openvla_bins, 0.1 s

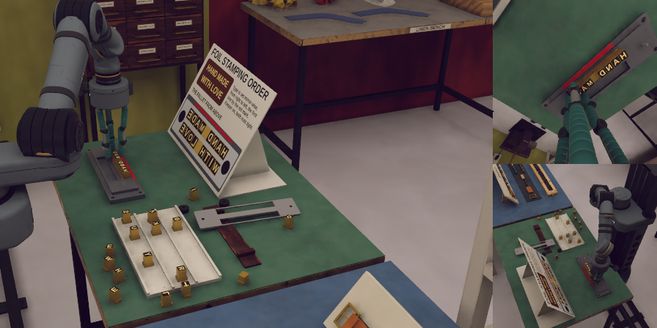R -358 -38 1805, -2 89 46, 40 43 -81, 26. Base. Camera 853, 2 -88 -47

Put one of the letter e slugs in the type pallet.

129 125 123 128 130 129 51 128 128 128
